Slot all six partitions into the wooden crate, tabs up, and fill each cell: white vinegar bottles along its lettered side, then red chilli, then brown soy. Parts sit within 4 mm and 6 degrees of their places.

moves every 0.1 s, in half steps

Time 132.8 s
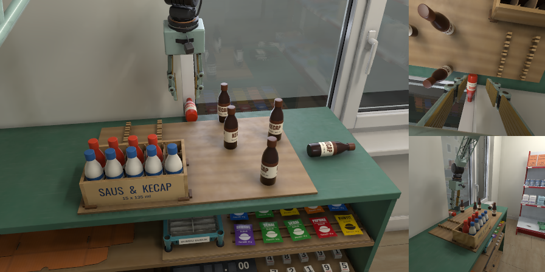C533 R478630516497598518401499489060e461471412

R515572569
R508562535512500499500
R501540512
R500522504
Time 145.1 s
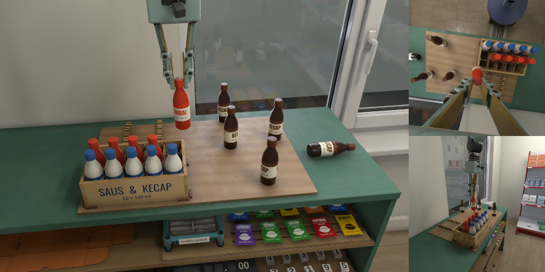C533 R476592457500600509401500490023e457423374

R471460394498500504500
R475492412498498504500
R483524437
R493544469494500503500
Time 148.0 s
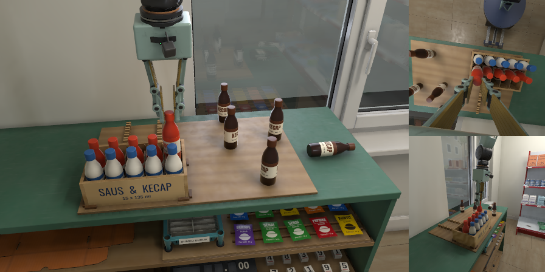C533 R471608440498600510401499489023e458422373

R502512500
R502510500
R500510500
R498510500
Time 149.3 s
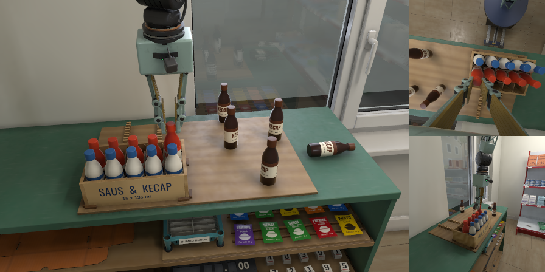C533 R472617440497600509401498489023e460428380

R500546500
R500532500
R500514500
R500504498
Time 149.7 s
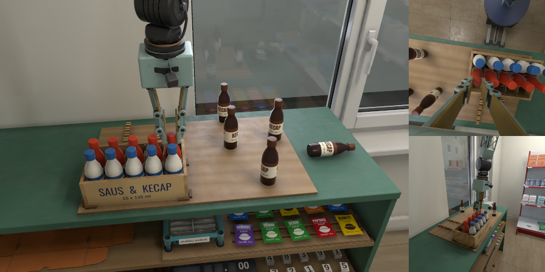C533 R472624440498600510401499489023e461433384

hold
hold
R500500500
hold
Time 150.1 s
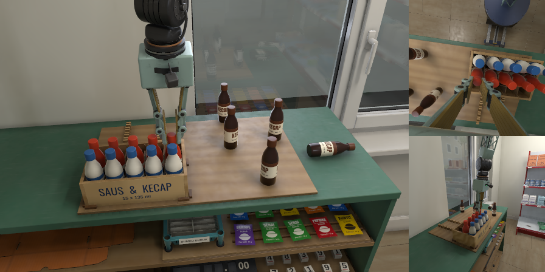C533 R472624440498600510401499489023e461433384

hold
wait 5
R500500500500500500510
R500500500500500500508
hold
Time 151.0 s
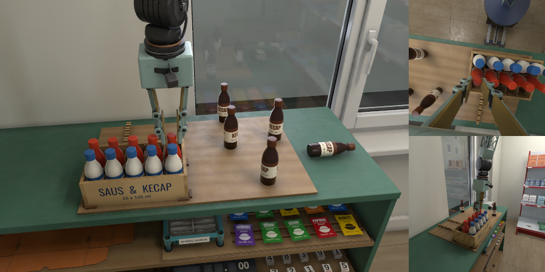C533 R472624440498599510401499489034e461433384

hold
R500496500
R500476500
R502452502
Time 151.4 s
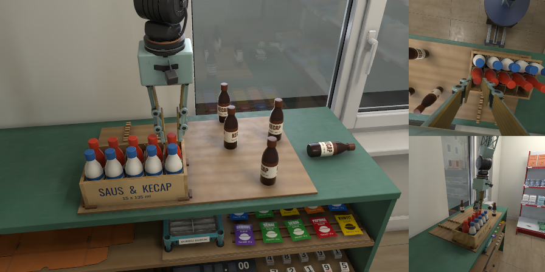C533 R472621440498599510401499489032e460431383

R509422509498500498500
R525412524496500498511
R556426550
R584450576494500501500
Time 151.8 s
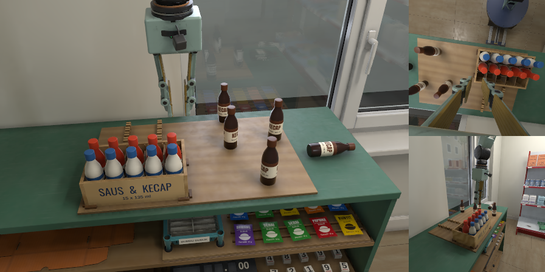C533 R480605447499600508401499489035e460424374

R600472592492500499500
R605486598492500499500
R609500599494500497500
R607514595496500496500
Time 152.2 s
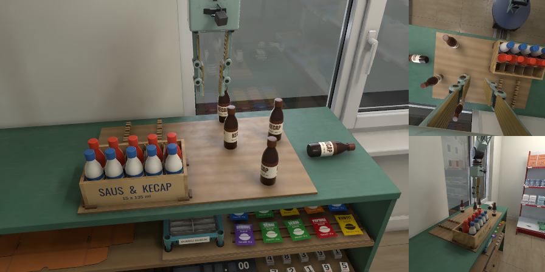C533 R502602467498600501401498489043e471435383

R589540581498500496500
R569560563
R540566538503500494500
R516554514
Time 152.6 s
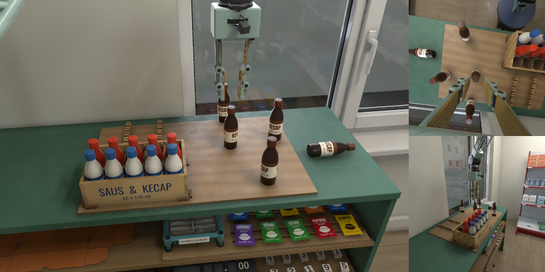C533 R514613478498600498401498489043e480452394

R502532502
R502516500
hold
hold
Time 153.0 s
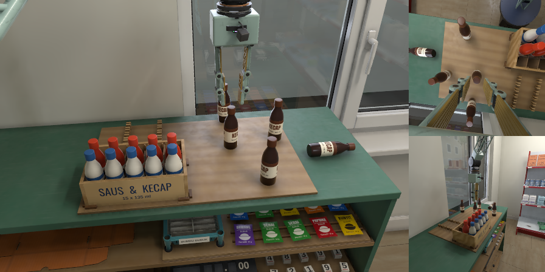C533 R514616478500600500401500489043e480453395

hold
R500520500
R498538500
R498548500
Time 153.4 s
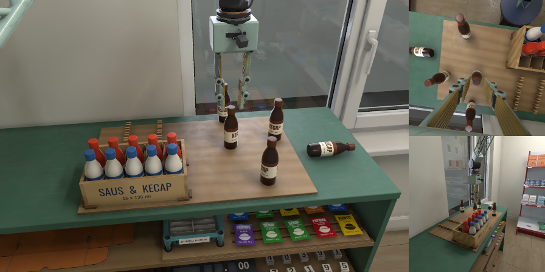C533 R514621478500600500401500489043e481455397

R500538500500502500460
R500520500500502500460
R500510500500500500460
R500498500500500500469
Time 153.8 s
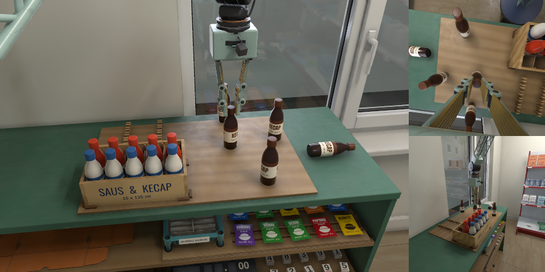C533 R514625478500600500401500490024e482459399

hold
hold
R500496500
R500476500
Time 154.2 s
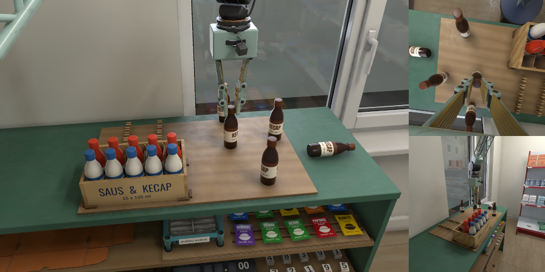C533 R514625478500600500401500490024e482459399

R496452498
R473422489
R446410482
R414410471
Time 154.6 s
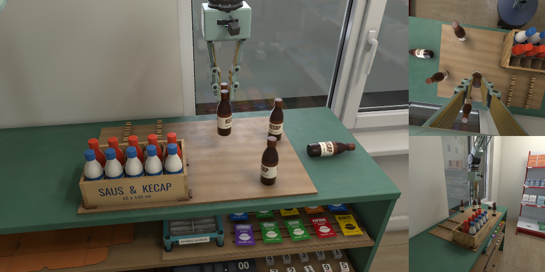C533 R506608475501600501400501490024e477448392

R394424463498498500500
R381440458
R377448455
R375456455
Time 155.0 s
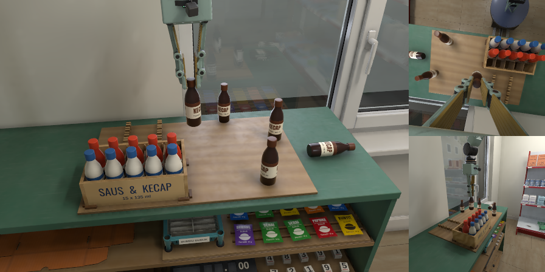C533 R481596466502600502401502489024e461432383

R373460455
R370462453
R370464453
R370470453
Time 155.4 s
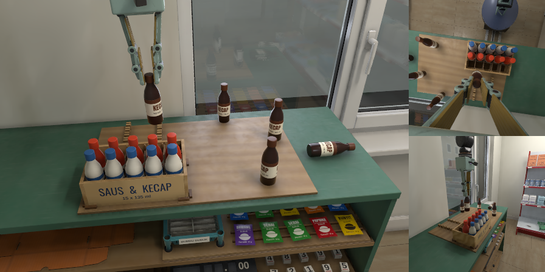C533 R455588457502600502401502489024e445421374

R370478453
R368492453
R373506455
R392534463
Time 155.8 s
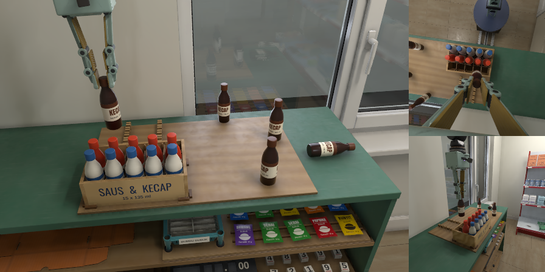C533 R428587447502600501401502489024e430415368

R421556472
R456562484
R483554494
R498532500
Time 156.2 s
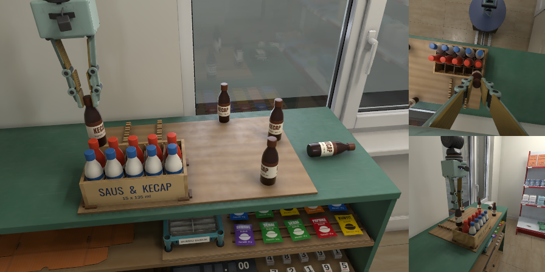C533 R420599445501600500401501489024e423419373

R500516500
hold
hold
hold
hold
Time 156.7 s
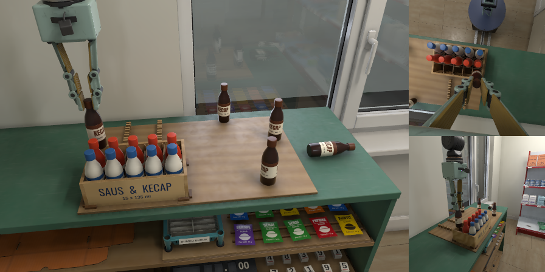C533 R420600445500600500401500489024e424420375

R500516500
R500534500
R500550500
R500554498
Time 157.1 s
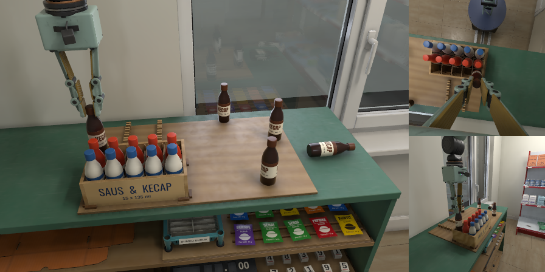C533 R420606445500600500401500489024e424424379

R500562500
R500568500
R500562500
R500546500
